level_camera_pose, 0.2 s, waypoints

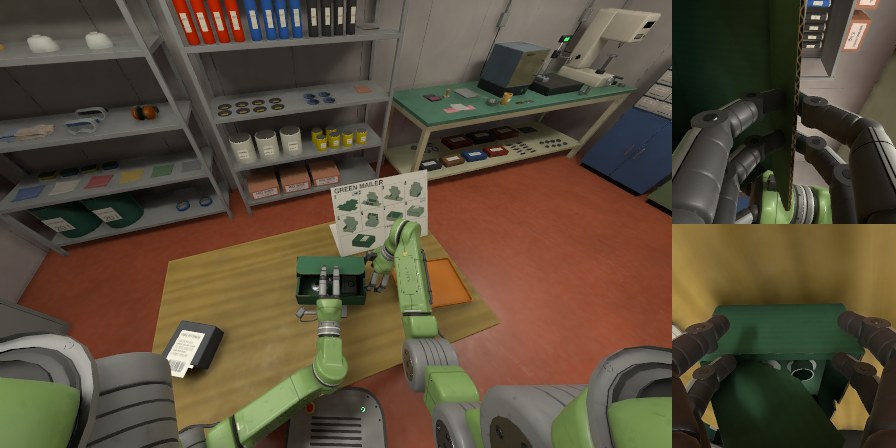R 124 731 391, -28 96 0, 0 0 -100, 82, tips 18 -49 147, 18 49 147, -18 48 146, -18 -50 147. L -17 606 340, 1 -10 100, 0 -100 -10, 0, tips 18 8 146, 18 -5 146, -18 -5 146, -18 8 146. Base. Camera 821, 0 75 66, 100 0 0
R531683348472596500500500400082t500500500i500500500m500500500r500500500 L496651335501490600500400490000t500500500i500500500m500500500r500500500 B500500500

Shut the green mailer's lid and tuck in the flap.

R531686347474597500499500400082t500501500m500491501r500496500 L495656336501473596500404473000t500467477i500544463m500543464r500456463
